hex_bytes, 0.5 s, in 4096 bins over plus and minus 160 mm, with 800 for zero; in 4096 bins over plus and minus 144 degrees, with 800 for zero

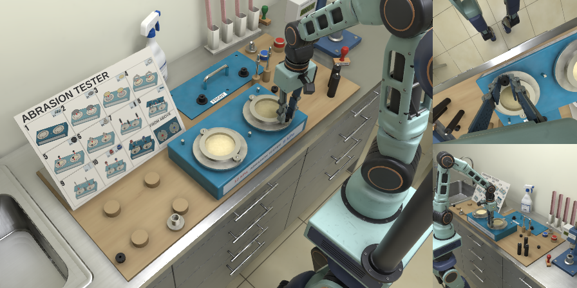R 219 863 849, 0 100 -1, -83 0 -56, 24. Base. Camera 1002, 1 76 65, 100 -1 0

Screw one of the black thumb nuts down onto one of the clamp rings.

800800800802801839DE9800800800
